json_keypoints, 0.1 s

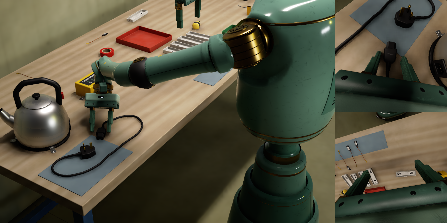R 461 -114 265, 0 0 -100, 0 100 0, 110. L 517 352 19, -31 56 -77, 88 48 -1, 48. Base. Camera -515 1386 1006, 49 -68 -54, -82 -57 -2
{"right": {"points": [461.4, -113.9, 384.5, 461.5, -178.9, 264.6, 461.3, -48.9, 264.5]}, "left": {"points": [554.4, 285.3, 111.4, 547.0, 368.4, 18.7, 487.4, 336.1, 19.3]}, "base": [0.0, 0.0, 0.000]}

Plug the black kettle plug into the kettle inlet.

{"right": {"points": [461.2, -113.9, 384.6, 461.4, -178.9, 264.6, 461.2, -48.9, 264.5]}, "left": {"points": [553.8, 284.7, 111.6, 546.6, 367.8, 18.9, 487.0, 335.6, 19.4]}, "base": [0.2, 0.2, 0.000]}
